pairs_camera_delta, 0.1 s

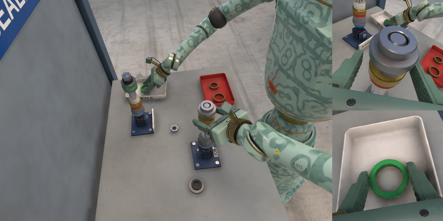R -105 -119 1133, -66 51 55, -4 -76 65, 56. L 126 18 691, -47 -26 84, 81 -50 29, 72. Base. Camera 1562, -12 -63 -76

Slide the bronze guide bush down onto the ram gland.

R: position x=-3 y=-14 z=-19 rotation rx=+0.0 ry=+0.1 rz=+0.0 grip=-10 | L: position x=+0 y=+1 z=+1 grip=-40 | base forward=+0 left=+0 turn_left=+0.0
